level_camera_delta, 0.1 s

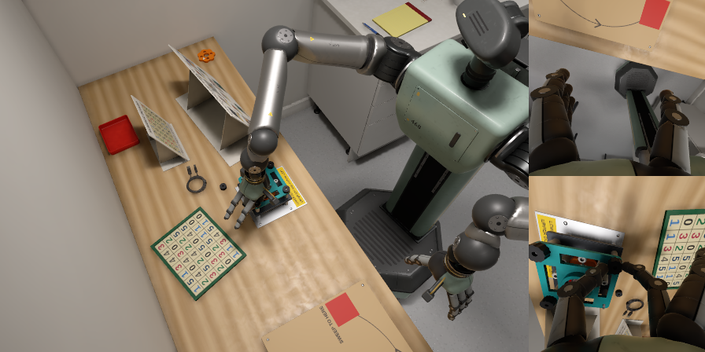R -67 1102 564, -4 100 -4, -70 -6 -72, 19, tips 0 -22 146, 23 103 128, 0 15 148, -23 103 128. L 368 944 257, 0 100 0, -61 0 80, 126, tips 0 76 145, 23 -74 147, 0 -74 147, -23 -74 147. Base. Camera 1222, -3 86 51, 100 4 0

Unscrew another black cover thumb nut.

R502501500500443500485t500508498i500500500m500482493r500500500 L500500500
